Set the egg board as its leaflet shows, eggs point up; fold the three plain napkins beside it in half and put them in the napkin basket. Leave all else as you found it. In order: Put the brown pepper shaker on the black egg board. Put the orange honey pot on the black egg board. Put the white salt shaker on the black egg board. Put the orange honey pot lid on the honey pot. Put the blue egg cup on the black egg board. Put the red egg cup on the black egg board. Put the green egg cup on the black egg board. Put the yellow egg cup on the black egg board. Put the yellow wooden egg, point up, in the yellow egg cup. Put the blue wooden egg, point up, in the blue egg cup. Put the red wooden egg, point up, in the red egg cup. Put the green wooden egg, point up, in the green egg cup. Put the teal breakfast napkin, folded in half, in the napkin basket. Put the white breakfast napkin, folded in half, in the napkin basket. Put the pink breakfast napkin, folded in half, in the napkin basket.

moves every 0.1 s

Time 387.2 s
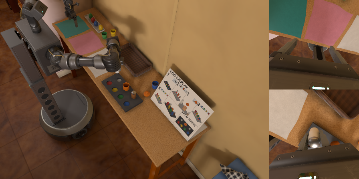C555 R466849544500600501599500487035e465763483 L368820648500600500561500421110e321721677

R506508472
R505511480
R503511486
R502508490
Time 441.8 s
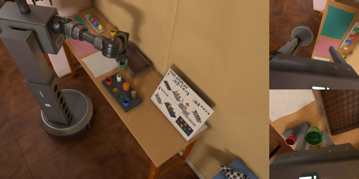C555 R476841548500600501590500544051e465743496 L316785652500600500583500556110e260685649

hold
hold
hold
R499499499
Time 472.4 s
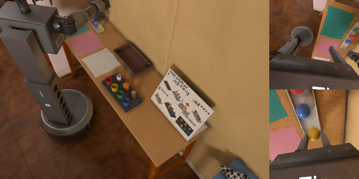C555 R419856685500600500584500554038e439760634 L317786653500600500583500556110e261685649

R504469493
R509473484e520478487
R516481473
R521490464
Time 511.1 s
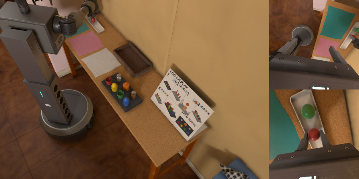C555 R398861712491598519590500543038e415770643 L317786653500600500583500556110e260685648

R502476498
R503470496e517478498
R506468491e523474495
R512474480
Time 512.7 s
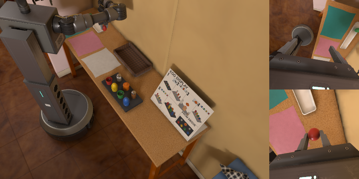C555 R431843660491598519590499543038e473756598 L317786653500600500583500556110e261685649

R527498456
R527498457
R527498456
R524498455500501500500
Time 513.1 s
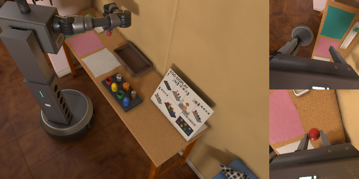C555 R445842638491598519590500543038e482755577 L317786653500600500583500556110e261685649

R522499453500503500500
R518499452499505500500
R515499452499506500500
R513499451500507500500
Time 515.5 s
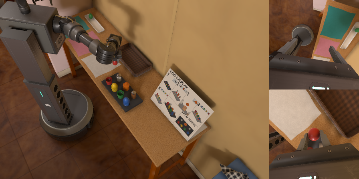C555 R460841553497598521599500513038e454746485 L317786653500600500583500556110e261685649

R483500452e453491464
R484501454e458480473
R485501457e468465484
R487502462e478463493
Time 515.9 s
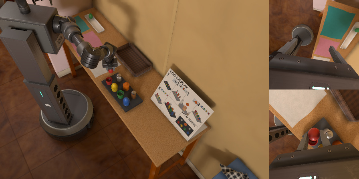C555 R454841536497598521599500513038e437737472 L316785653500600500583500556110e261685649

R490503469e486472499
R494507479e495483501
R497511487e503493503
R499511494e507499504
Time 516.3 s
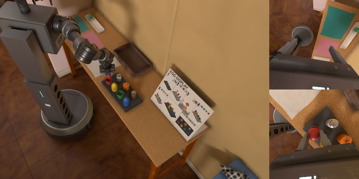C555 R450844524497598521599500513038e434729472 L316785653500600500583500556110e261685649

R500508497e507500504
hold
hold
R499500500
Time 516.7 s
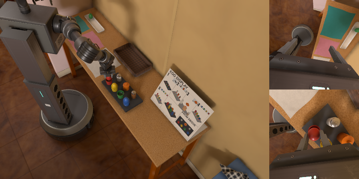C555 R450846523497598520599500513038e436729473 L317785653500600500583500556110e261685649

hold
hold
hold
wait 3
R500500500
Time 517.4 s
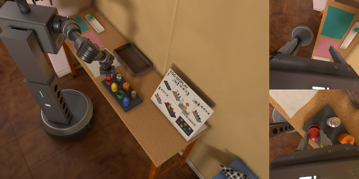C555 R450846523497598520599500513038e435729473 L317786653500600500583500556110e261685649

R500502500e505498504
R500504500e508498506
R500504500e509499507
R500504500e508498505
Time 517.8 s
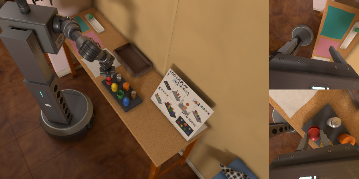C555 R450848523497598520599500513038e438728475 L317785653500600500583500556110e261685649

R500505500e508500505
R500505500e508500505
R500505500e508501506
R500505500e507502505
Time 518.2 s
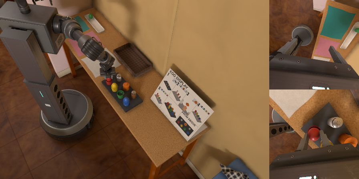C555 R450850523497598520599500513038e442728477 L317786653500600500583500556110e261685649

R500505500
R499504500
R499504500
R500503500
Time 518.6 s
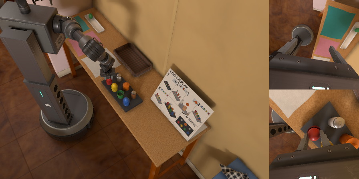C555 R450852523497598520599500513038e443730478 L317785653500600500583500556110e261685649

R500503500
R500503500
R500502500
R500502500
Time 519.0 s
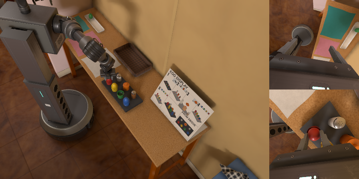C555 R450853523497598521599500513038e443731478 L317785653500600500583500556110e261685649

R500502500
R500502500
R500500500
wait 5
R500500500500500500505
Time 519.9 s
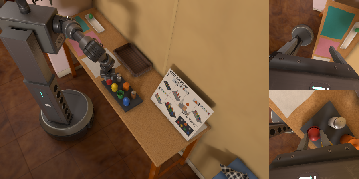C555 R450854523497598520599500513038e443731478 L317786653500600500583500556110e261685649

hold
hold
hold
R499500500500500500505
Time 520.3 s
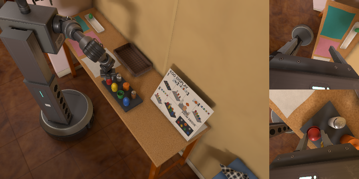C555 R450854523497598520599500513048e443731478 L317785653500600500583500556110e261685649

R499499500
R500499500500500500506
R500499500
R500499500
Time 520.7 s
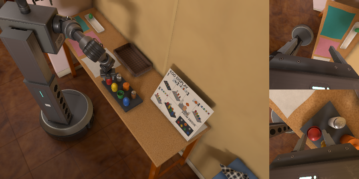C555 R450853523497598520599500513054e443731478 L317785653500600500583500556110e261685649

hold
R500499500
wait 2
R500495500
R500488500500500500503
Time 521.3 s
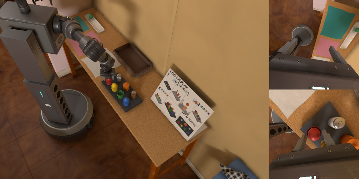C555 R450852523497598520599500513054e443730478 L317785653500600500583500556110e261685649

R500478502
R502471507e502469512
R506477521e518472523
R511487537
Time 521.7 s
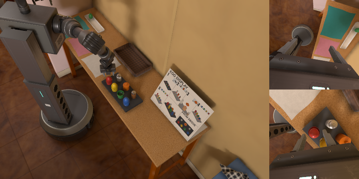C555 R451842527497598520599500513057e445719483 L316785653500600500583499556110e261685649

R515496547
R517499549
R516499550
R515499550
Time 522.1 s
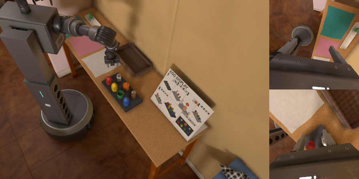C555 R458841547497598520599500513057e460721497 L317785653500600500583500556110e261685649

R515499550e528516530
R514499551e525520528
R511499550e523520530
R505500550
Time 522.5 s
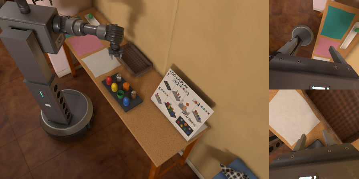C555 R464841569497598520599500513057e471729511 L317786653500600500583500556110e261685649

R496501549
R489501550
R484501550
R483501550
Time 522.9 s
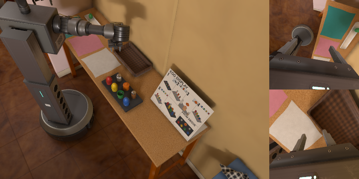C555 R460841590497598520599500513057e480741527 L317785653500600500583500556110e261685648

R483501549
R483501550
R482501550
R482502550e502529554
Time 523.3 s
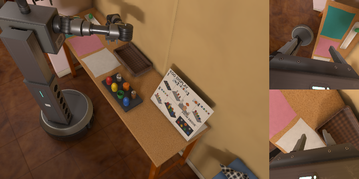C555 R452842612497598520599500513057e484757548 L317785653500600500583500556110e261685648

R481502550
R482501550
R481501549e491513555
R481501549e490502553
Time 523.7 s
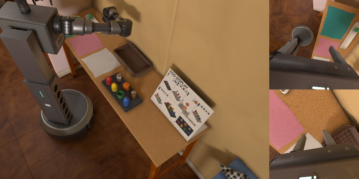C555 R444842633497598520599500513057e482765572 L317785653500600500583500556110e261685648

R479501548501501500500e487494553
R476502547502501500500e485492550
R474501545502500500500e482495547
R474501542503500500500
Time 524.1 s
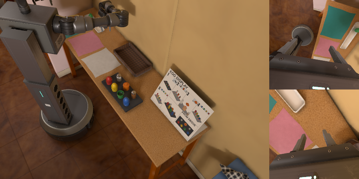C555 R434843653497598522599500513057e475763594 L317786653500600500583500556110e261685649

R484501526
R494500509
hold
hold
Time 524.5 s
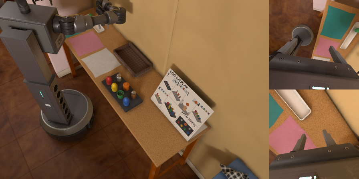C555 R430843660497597524599500512057e471764600 L317786653500600500583500556110e261685649

hold
hold
R488501519501500500503
R477502538502501500500
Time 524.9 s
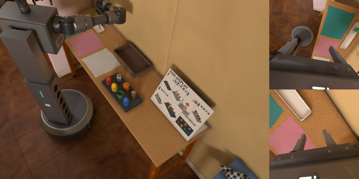C555 R430843661497597524599500512057e470764602 L317786653500600500583500556110e261685649

R471503547502501500500
R471502546502501500500
R471501545502500500500
R472501544503500500500
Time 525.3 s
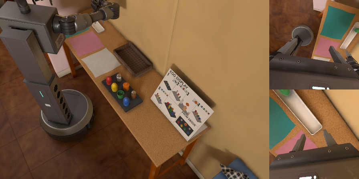C555 R418845680497596526599500511060e457766619 L316786653500600500583500557110e261685649

R472502544503501500500
R472502545503501500500e462500531
R471502546e460496529
R472501546503500500500
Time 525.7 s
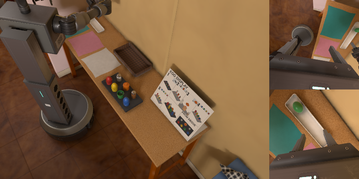C555 R404846702497595530599500510060e440767633 L317785653500600500583500556110e261685649

R472501545503501500500
R474504542503501500500
R479510537
R485518530502500500500
